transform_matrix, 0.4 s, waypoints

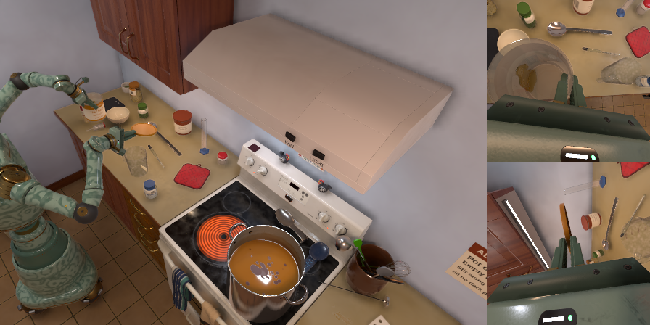R 579 -277 360, 95 19 -26, -26 -5 -96, 8. L 564 102 324, 55 -10 -83, -23 -97 -3, 7. Base. Camera 64 -1486 1375, 54 48 -69, 72 -70 7
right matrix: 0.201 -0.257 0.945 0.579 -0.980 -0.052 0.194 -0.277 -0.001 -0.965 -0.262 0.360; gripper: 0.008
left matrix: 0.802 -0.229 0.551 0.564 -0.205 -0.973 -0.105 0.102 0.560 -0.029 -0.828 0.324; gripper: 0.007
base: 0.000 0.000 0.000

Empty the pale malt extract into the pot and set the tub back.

right gripper: 0.000
left matrix: 0.798 -0.220 0.561 0.608 -0.190 -0.975 -0.112 0.102 0.572 -0.018 -0.820 0.243; gripper: 0.000
